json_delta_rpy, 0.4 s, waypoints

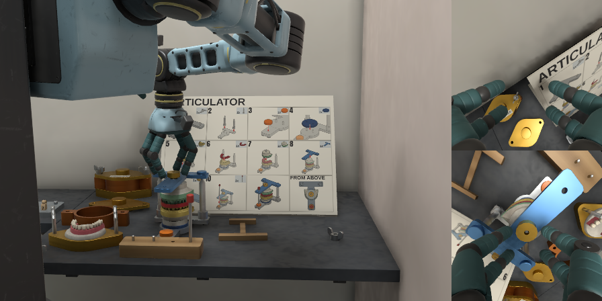R 370 131 135, 1 5 -100, -96 27 0, 36, tips 19 -26 132, 19 27 131, -19 26 131, -19 -26 131. L 512 320 270, 60 12 -79, 5 -99 -11, 49, tips 18 33 116, 19 -33 116, -19 -32 116, -19 32 116. Base. Camera -428 -743 398, 73 65 -19, 66 -75 -1

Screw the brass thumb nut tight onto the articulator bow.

{"right": {"position": {"x": -11.6, "y": 0.0, "z": 1.0}, "rotation": {"roll": 0.4, "pitch": 0.0, "yaw": 37.6}, "thumb": {"thumb_x": 0.0, "thumb_y": 0.1, "thumb_z": 0.0}, "index": {"index_x": 0.0, "index_y": -0.2, "index_z": -0.1}, "middle": {"middle_x": 0.0, "middle_y": -0.6, "middle_z": -0.4}, "ring": {"ring_x": 0.0, "ring_y": -0.7, "ring_z": -0.3}}, "left": {"thumb": {"thumb_x": 0.0, "thumb_y": -0.7, "thumb_z": 0.3}, "index": {"index_x": 0.0, "index_y": -0.3, "index_z": 0.1}, "middle": {"middle_x": 0.0, "middle_y": 0.5, "middle_z": 0.4}, "ring": {"ring_x": 0.0, "ring_y": 0.0, "ring_z": 0.6}}, "base": {"forward": -0.2, "left": 0.0, "turn_left": 0.0}}
